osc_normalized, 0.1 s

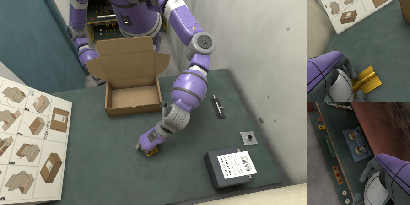R 310 -101 575, 0 -33 -94, 50 82 -28, 16, tips 17 25 106, 17 69 108, 6 44 74, -10 40 66. L 598 332 862, 0 0 -100, -73 68 -1, 15, tips 17 -25 106, 17 -68 107, 6 -43 74, -10 -40 66. Base. Camera 791 442 1557, -49 -20 -85, -34 94 -3

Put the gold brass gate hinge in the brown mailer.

[0.000, 0.000, 0.000, 0.000, 0.000, 0.000, 0.67, 0.000, 0.000, 0.000, 0.000, 0.000, 0.000, 0.000, 0.000, 0.000, 0.000, 0.000, 0.000, 0.000, 0.000, 0.000, 0.000, 0.000, 0.000, 0.79, 0.000, -0.019, 0.000, 0.000, 0.012, 0.000, 0.000, 0.000, 0.000, 0.000, 0.000, 0.000, 0.000, 0.000, 0.000]
